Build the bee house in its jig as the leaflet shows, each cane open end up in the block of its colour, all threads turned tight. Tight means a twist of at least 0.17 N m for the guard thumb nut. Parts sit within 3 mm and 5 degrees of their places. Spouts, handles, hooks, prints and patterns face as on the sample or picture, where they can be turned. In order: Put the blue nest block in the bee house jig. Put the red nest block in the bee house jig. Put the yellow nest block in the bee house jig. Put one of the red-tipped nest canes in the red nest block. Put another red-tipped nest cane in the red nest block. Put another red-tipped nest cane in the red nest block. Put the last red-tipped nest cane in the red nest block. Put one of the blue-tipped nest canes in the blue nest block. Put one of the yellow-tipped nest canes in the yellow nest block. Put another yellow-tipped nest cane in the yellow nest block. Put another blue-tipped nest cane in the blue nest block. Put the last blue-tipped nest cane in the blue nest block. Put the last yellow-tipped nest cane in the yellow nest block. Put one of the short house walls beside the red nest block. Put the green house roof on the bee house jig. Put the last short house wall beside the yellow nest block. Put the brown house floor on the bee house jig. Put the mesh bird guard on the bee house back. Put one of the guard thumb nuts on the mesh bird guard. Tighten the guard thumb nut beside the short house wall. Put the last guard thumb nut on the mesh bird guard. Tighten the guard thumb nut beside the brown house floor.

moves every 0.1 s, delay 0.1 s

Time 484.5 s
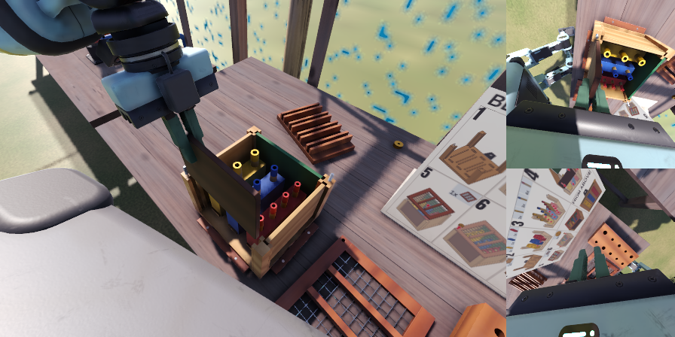C552 R618547254500600500503500400014e627515181 L478563301518597482572500570008e395531318 E529552

hold
L501499499
L501499498499500500500
L501501498
L501504499
L501506499
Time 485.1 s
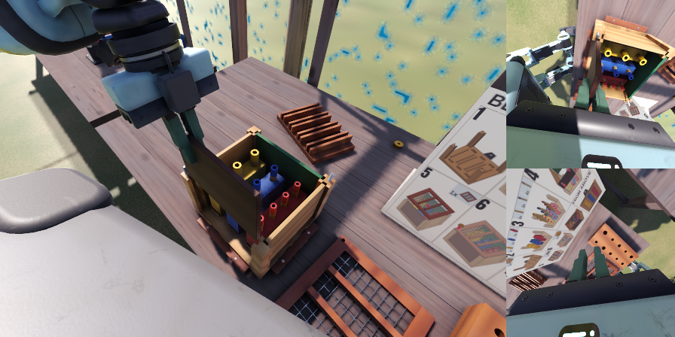C552 R618547254500600500503500400014e627515181 L478563300517597481572501570008e395531318 E529552

L500506500
L500505500
hold
hold
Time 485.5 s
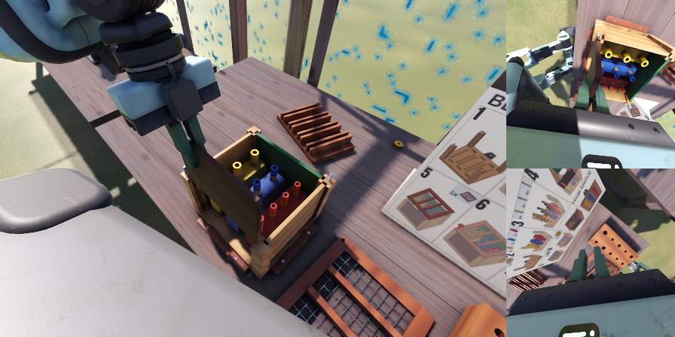C552 R618547254500600500503500400014e627515181 L478565300517597481572501570008e395532318 E529552

L500500500
L500506500
L499514500
L499523500
